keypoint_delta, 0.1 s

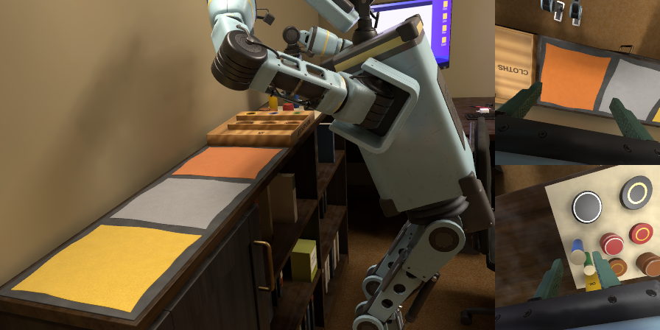R 164 338 1913, 1 100 0, -37 0 -93, 48. L -30 170 1247, 0 100 0, -37 0 -93, 110. Base. Camera 429, -3 33 94, 100 10 0

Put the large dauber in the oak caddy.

R501520499 L500500500 B500500500
